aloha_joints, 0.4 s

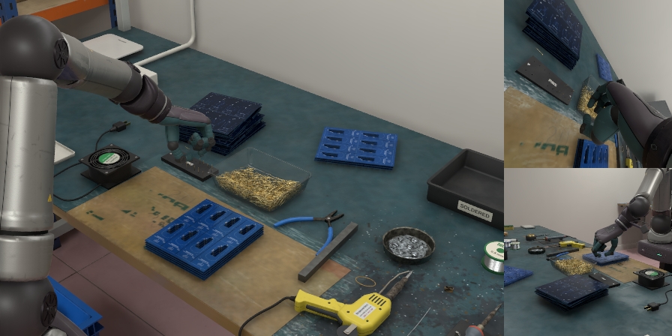R joints -32 30 -2 91 -53 48 65, 582 175 67, 0 -34 -94, 99 -13 5, 5, tips 17 32 106, 18 62 108, 6 43 74, -10 40 66, -21 39 59. Torso joints 474. Base. Camera -263 -746 821, 63 57 -53, 67 -74 -1
[-0.567, 0.522, -0.031, 1.592, -0.923, 0.846, 1.135, 0.06, 0.017, 0.032, 0.106, 0.018, 0.062, 0.108, 0.006, 0.043, 0.074, -0.010, 0.040, 0.066, -0.021, 0.039, 0.059, 0.474, 0.000, 0.000, 0.000]

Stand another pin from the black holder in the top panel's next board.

[-0.641, 0.723, -0.031, 1.380, -0.923, 0.911, 1.199, 0.06, 0.017, 0.032, 0.107, 0.019, 0.062, 0.108, 0.006, 0.043, 0.075, -0.010, 0.041, 0.065, -0.021, 0.039, 0.059, 0.474, 0.000, 0.000, 0.000]
